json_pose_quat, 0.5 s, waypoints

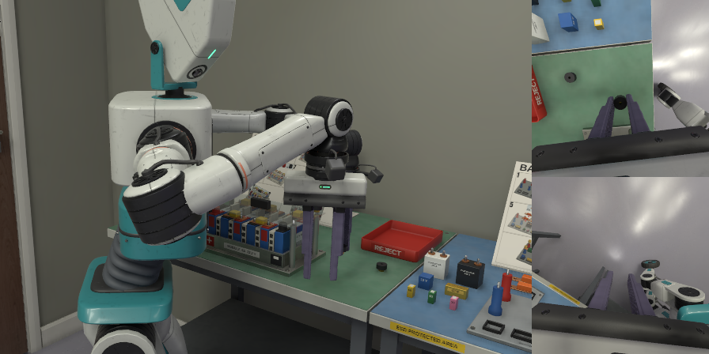R 299 -429 1026, 0 0 -100, -96 27 0, 32. L 465 -42 911, 2 0 -100, -68 -73 -1, 26. Base. Camera 49 -1261 1399, 18 95 -24, 98 -17 3
{"right": {"position": [0.299, -0.429, 1.026], "rotation": [0.001, -0.606, 0.796, 0.001], "gripper": 0.032}, "left": {"position": [0.465, -0.042, 0.911], "rotation": [0.002, -0.931, 0.365, -0.008], "gripper": 0.026}, "base": [0.000, 0.000, 0.000]}

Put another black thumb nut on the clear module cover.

{"right": {"position": [0.300, -0.430, 1.026], "rotation": [0.001, -0.606, 0.795, 0.000]}, "left": {"position": [0.391, 0.013, 0.987], "rotation": [-0.002, -0.926, 0.377, 0.001], "gripper": 0.000}}
